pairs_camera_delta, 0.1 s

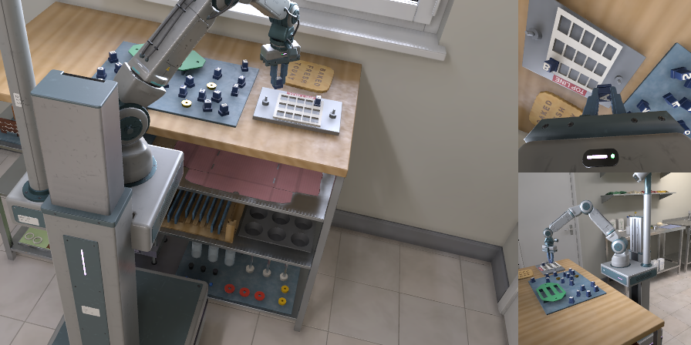R 59 -285 1679, -5 74 67, -91 24 -33, 20. Base. Camera 971, 11 -75 -65

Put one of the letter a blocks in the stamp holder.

position x=+20 y=+1 z=+4 rotation rx=+1.0 ry=-6.8 rz=-7.3 grip=-20
